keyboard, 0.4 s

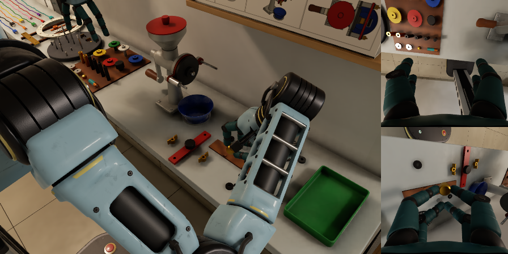R 69 508 470, -35 86 37, -59 -51 62, 17, tips 19 -16 130, 19 17 130, -19 5 130, -19 -6 130. L -334 373 831, 0 100 0, 76 0 -65, 112, tips 19 66 131, 19 -66 131, -19 -66 131, -19 66 131. Base. Camera 595, -6 69 72, 100 8 0

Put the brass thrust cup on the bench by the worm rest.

R> d16 f26 s52 k12 l12 x15
